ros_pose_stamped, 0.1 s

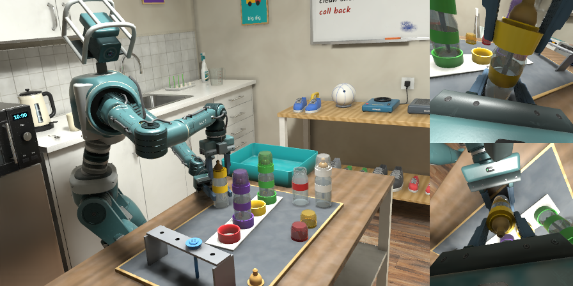R 362 -334 936, 0 -1 -100, 98 20 -1, 53. L 362 -339 855, 18 -96 -19, -98 -18 2, 51. Base. Camera 51 -1553 1421, 23 93 -29, 96 -26 -8
right_pose: {position: {x: 0.3619, y: -0.3336, z: 0.9364}, orientation: {x: 0.632, y: 0.775, z: -0.006, w: 0.003}}
right_gripper: {position: 0.0533}
left_pose: {position: {x: 0.3624, y: -0.3393, z: 0.8555}, orientation: {x: 0.598, y: -0.489, z: 0.484, w: 0.410}}
left_gripper: {position: 0.0509}
base: {forward: 0.0000, left: 0.0000, turn_left: 0.000}

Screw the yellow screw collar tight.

right_pose: {position: {x: 0.3616, y: -0.3327, z: 0.9365}, orientation: {x: 0.614, y: 0.789, z: -0.005, w: 0.003}}
right_gripper: {position: 0.0472}
left_pose: {position: {x: 0.3620, y: -0.3395, z: 0.8554}, orientation: {x: 0.599, y: -0.488, z: 0.484, w: 0.411}}
left_gripper: {position: 0.0462}
base: {forward: 0.0000, left: 0.0002, turn_left: 0.000}
